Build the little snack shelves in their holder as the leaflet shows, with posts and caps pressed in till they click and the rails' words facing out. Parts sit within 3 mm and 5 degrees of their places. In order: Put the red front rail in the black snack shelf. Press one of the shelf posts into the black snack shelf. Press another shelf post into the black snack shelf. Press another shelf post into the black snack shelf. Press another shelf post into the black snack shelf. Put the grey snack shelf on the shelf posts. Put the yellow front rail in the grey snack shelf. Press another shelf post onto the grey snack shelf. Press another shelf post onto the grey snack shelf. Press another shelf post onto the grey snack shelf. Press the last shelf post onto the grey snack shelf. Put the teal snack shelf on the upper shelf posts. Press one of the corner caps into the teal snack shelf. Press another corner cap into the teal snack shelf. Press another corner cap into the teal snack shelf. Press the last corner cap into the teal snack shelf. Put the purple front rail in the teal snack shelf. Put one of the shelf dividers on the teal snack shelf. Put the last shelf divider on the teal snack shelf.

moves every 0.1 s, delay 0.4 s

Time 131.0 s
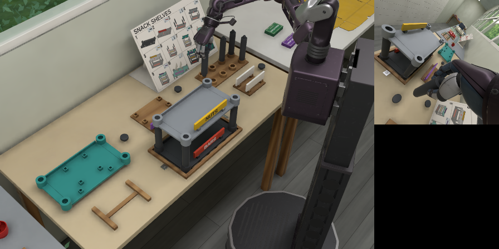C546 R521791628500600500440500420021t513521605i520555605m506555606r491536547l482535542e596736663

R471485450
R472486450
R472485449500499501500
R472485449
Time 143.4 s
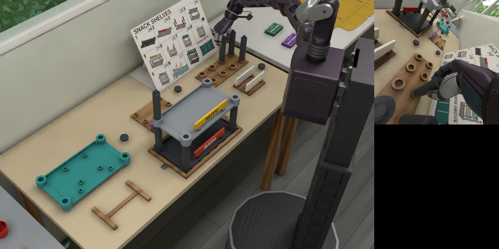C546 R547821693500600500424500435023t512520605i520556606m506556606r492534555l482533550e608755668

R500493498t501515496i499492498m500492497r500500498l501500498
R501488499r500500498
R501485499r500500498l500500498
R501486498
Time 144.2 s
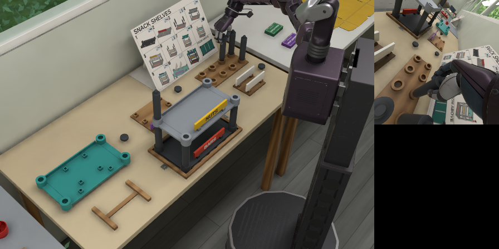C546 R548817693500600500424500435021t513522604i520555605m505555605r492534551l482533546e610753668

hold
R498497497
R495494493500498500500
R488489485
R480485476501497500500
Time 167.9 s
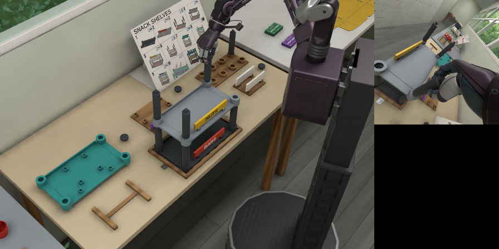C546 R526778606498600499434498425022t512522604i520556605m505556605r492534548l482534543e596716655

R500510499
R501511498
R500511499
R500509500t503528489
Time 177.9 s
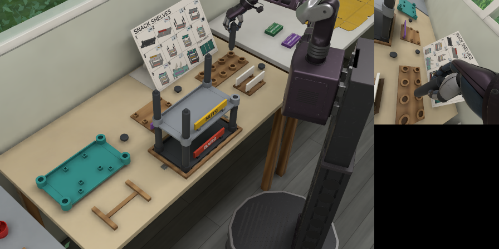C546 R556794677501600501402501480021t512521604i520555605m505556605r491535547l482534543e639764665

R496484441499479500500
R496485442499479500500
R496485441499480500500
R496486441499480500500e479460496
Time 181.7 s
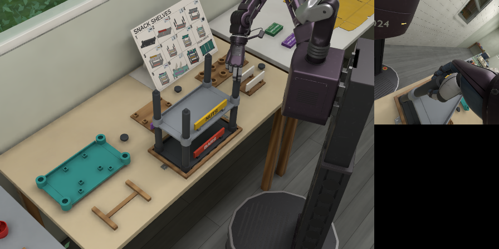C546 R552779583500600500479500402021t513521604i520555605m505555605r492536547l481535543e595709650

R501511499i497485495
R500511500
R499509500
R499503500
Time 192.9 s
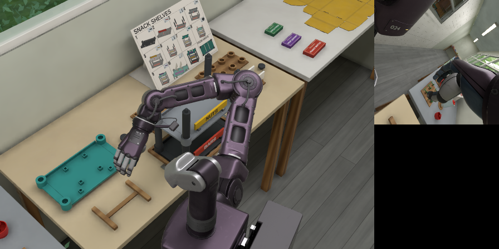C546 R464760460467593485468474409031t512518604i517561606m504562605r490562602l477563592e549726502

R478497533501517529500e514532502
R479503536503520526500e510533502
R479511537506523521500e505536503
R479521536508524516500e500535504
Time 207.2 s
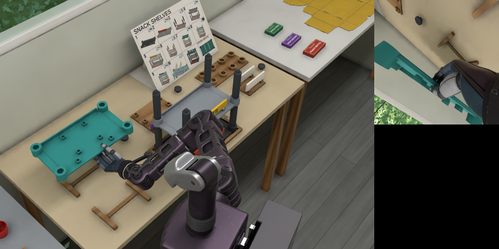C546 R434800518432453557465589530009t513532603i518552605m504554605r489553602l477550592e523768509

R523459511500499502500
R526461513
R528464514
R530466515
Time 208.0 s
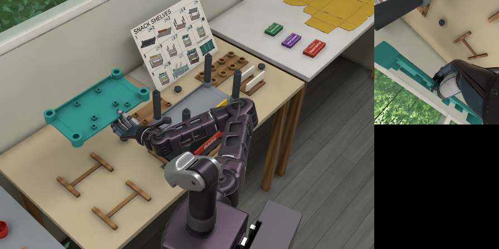C546 R452770528432454557464589529009t513532603i518552605m504554605r489553602l477550592e552755506

R538479518e538503475
R539482519e537504474
R540484519
R540487518500500501500
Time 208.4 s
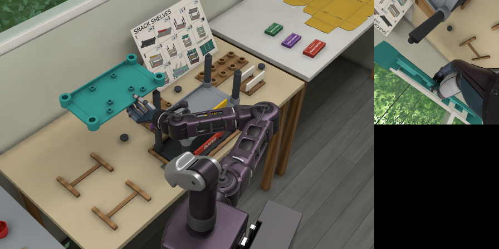C546 R466760535432454557463589528008t513532603i518552605m504554605r489553602l477550592e568754498

R541490518
R542492518500499502500
R543494518
R543497517
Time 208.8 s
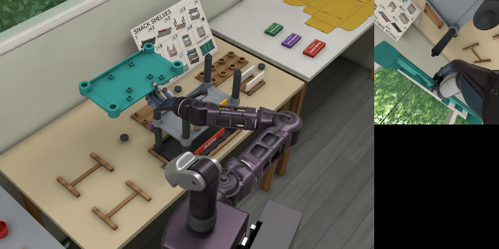C546 R482755543432454556463589528008t513532603i518552605m504554605r489553602l477550592e581753488

R542500516
R542502516500500502500
R542504515
R542507514e504485489
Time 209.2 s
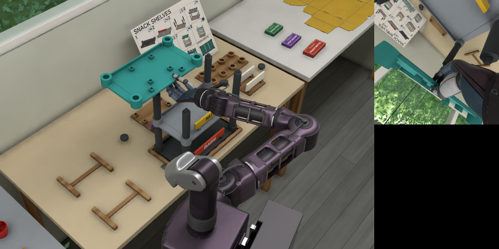C546 R498753550431454556462589527008t513532603i518552605m504554605r489553602l477550592e589746478

R541511513500499501500e502486492
R539513513e501494496
R535515511e502504498
R528516508500500501500e502509500
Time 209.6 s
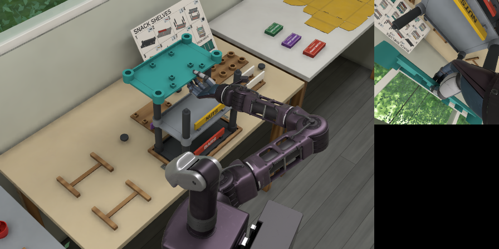C546 R515755556431454556462589526008t513532603i518552605m504554605r489553602l477550592e592740472

R521516505e502510500
R512513502e501510502
R505509501500500501500t505522488i499489496r500499500l500499500e500508503
R500505500e500506502
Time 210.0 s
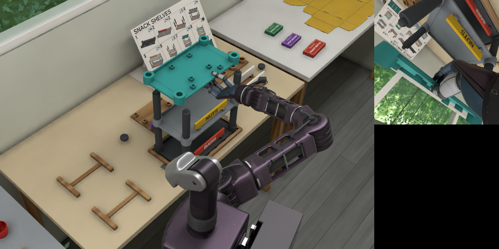C546 R530762561431454555462589525009t513532603i518552605m504554605r489553602l477550592e593738471

R499503499e500506502
Rt504523488i500487496l500499500e500504501
R498499499t504524487m500492497
Ri499486495
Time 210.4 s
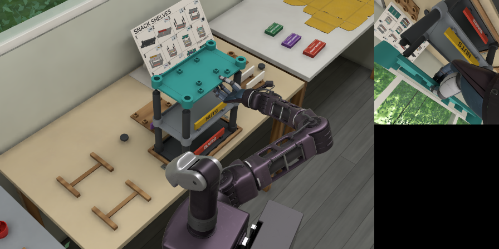C546 R534767562430455556462589525008t514532603i517552605m504554605r489553602l478549592e593740471

Rt504523487l500499500
Rt504522488i499487495
hold
hold
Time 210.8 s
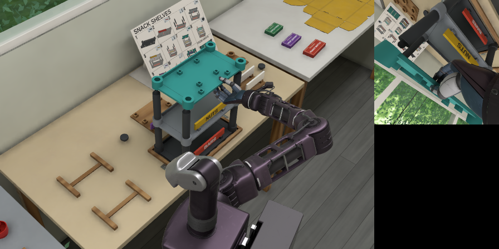C546 R534767562430455556462589524008t514532603i518552605m504554605r489553602l478549592e593741471

Rt504524487
hold
R497498498
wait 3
R498500500
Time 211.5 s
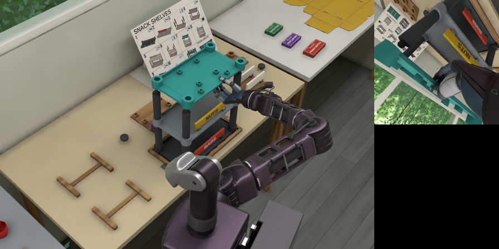C546 R534767562430455556462589524008t514533603i518552605m504554605r489553602l477548592e593741471

R497502501502500500500
R497502501502500499500
R497500501
R498499500
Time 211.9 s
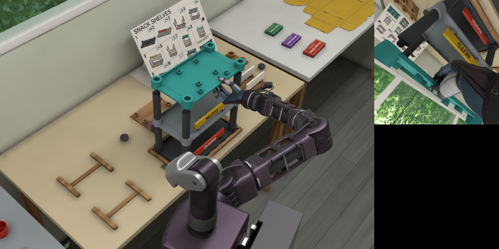C546 R533767562431455556462589525008t514533602i518552605m504554605r489553602l477548592e593741471

hold
Rt504525486
hold
hold
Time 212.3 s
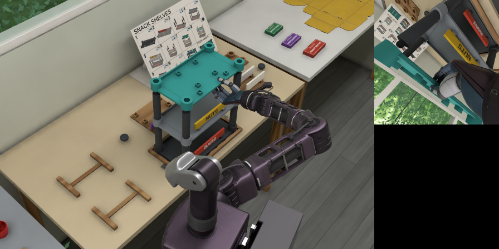C546 R533769563430455555463589526008t514533603i518552605m504554605r489553602l477548592e593742472

R498501499501500500500
R498504499
R498506499
R498506499
R498507499
R498507499
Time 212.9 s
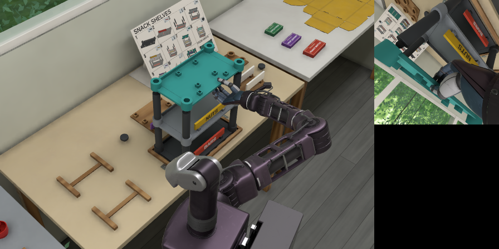C546 R533770563429456555464590526008t514533602i518552605m504554605r489553602l477548592e593742472

hold
hold
hold
R499500499500500500500t502513494i500493498m500496499
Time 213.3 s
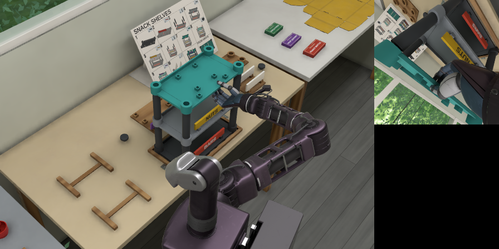C546 R533773563429456555464590526008t514533602i518552605m504554605r489553602l477548592e593745473

Rt500499500i500499500m500499500r500499500
Rt500498500i500502500m500502500r500502500l500502500
Rt500497500i500504500m500505500r500505500l500505500
Rt500491500i500508500m500509500r500506500l500512500
Rt499489501i500509500m500506500r500506500l499510500
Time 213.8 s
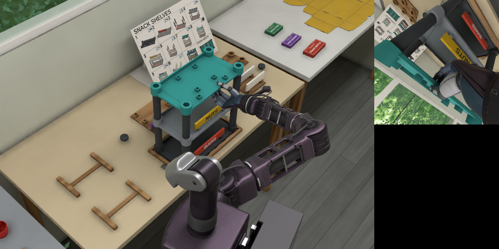C546 R533773563429456555465590526009t514532603i518552605m504554605r489553602l478548592e593745473

Ri500504500m500502500l500508500
Rl500504500
R500500497t500498501
R504501494
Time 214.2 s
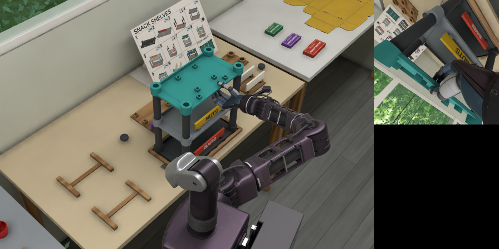C546 R533773562429456555464590526021t514525603i518558605m504560605r489558602l478556592e593745473

R510501489i500499500
R515501485
R516501484
R513501486
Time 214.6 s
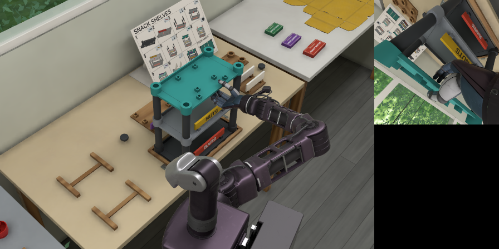C546 R533774562429456555464590526030t513518604i518561605m504561605r489560602l477562592e593745472

R507501491
R502501496
hold
hold
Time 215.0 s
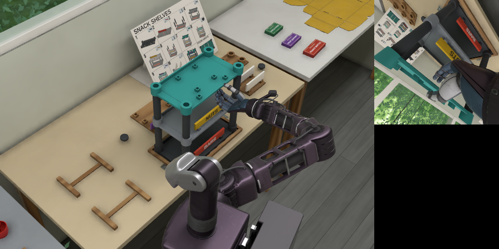C546 R539774557429456555464590526030t513518605i518560605m504561605r489560602l477562592e596744466

hold
hold
hold
hold
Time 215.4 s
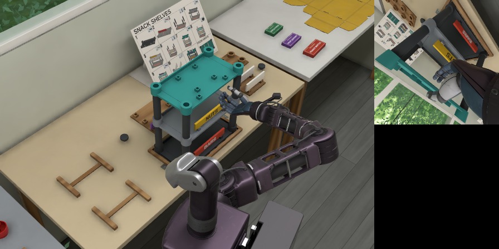C546 R541775555429456555464590526030t513518605i518560605m504561605r489560602l477562592e597744465

R499500500
hold
R498500500
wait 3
Rt500497501i500504502m500501501r500499500
Rt500488501i501512502m500509502r501490496l500495499
Rt500479501i501521501m501519502r502476479l503480491
Rt500476498i502521498m501525500r502474462l505471475
Rt500482497i501516497m502520498r502486464l504478462
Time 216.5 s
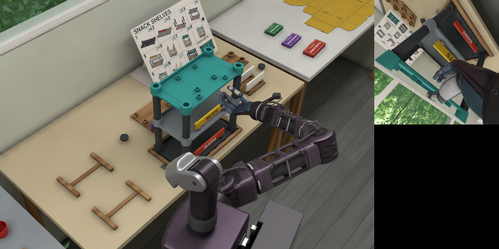C546 R540775556429456555464590526031t513518605i518561605m504561605r489560602l477562592e597745465

Ri501509497m501511498r501496478l501491469
Rl500499486
Ri500502500r500500495l501500496
Rl501501498
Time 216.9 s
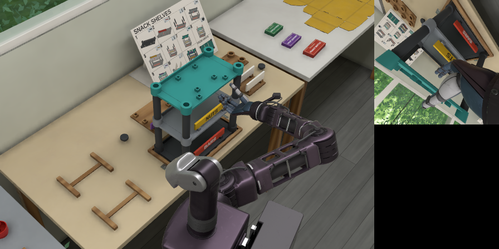C546 R540775556429456555464590526079t513493604i519585605m505585606r492533567l482533567e597745465

Rr500501497
Rl500500499
R500500499t500508501i500489501m500492500l500500499
R503500495t500512501i500485501m500488500
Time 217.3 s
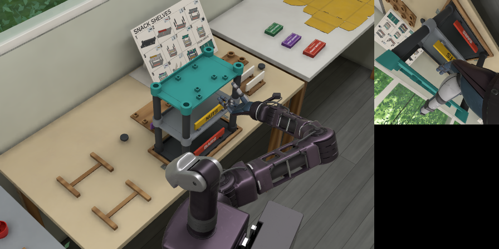C546 R540775556429456555464590526081t513489603i520590604m505589605r492533557l482532551e597745465

R506500493500501500500t500514501i500487500m500488500
R507499492500503500500t500512500i500496500m500488500
R505499493500504500500t500505500i500495500m500495500
R502500496t500505500m500495500
Rt500507500i500495500
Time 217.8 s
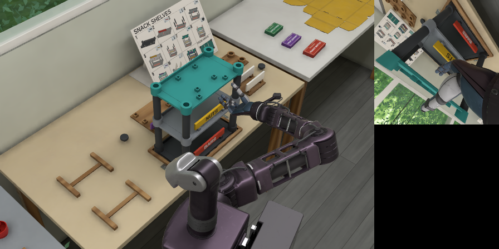C546 R542775555429456555464590526068t513498604i520577605m505580605r492534556l482533550e597744464

Rt500501500i500499500m500499500
Rt500500499m500499500
Rt500498500
B500498499
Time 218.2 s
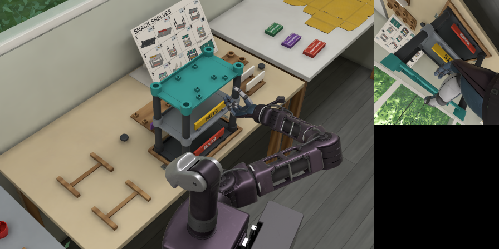C546 R544775553432456558465590527052t513507604i520571605m505572605r492534556l482533550e599745461

B502494497
B503488494
B505481490
B506474487
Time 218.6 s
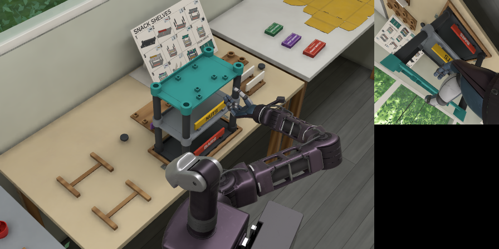C546 R544775553432456558465590527050t513508604i520570605m505570605r492534556l482533550e599745461

B507469484
B508464482
B509459479
B510454477
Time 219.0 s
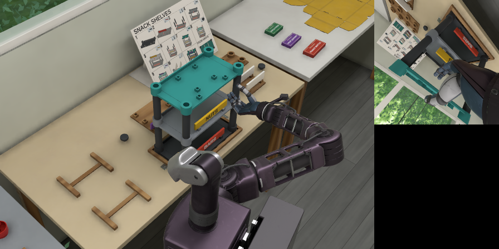C546 R550775559433456560466590528050t513508604i520570605m505570605r492534556l482533550e602745467

B511450474
B512446472
B513443471
B513441470
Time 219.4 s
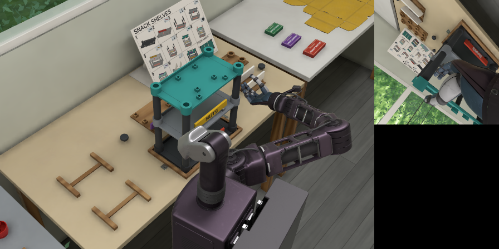C546 R565775574437456563467590530050t513508604i520570605m505570605r492534556l482533550e611745478

B513439469
B513436468
B514436468
B514436467
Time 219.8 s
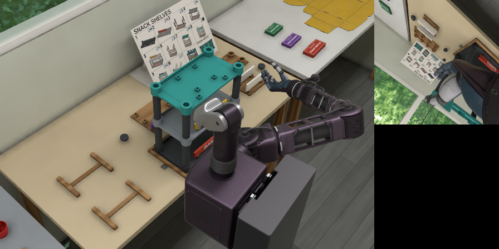C546 R587775593442456569470590533050t513508604i520570605m505570605r492534556l482533550e625745493

B514437467
B513438468
B513440470
B512442471
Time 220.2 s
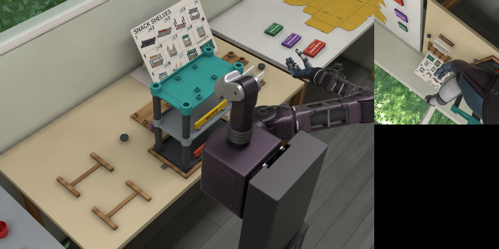C546 R613775612449456574473590535050t513508604i520570605m505570605r492534556l482533550e642745509

B512445472
B511448473
B511453476
B510457478
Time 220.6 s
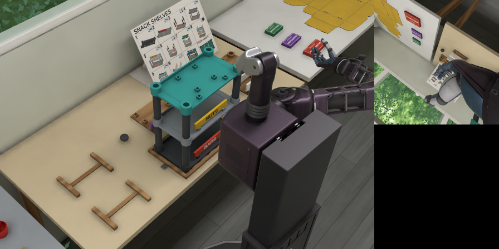C546 R640775627456456578476590538050t513508604i520570605m505570605r492534556l482533550e660745522

B509462481
B507467483
B506474487
B505479489
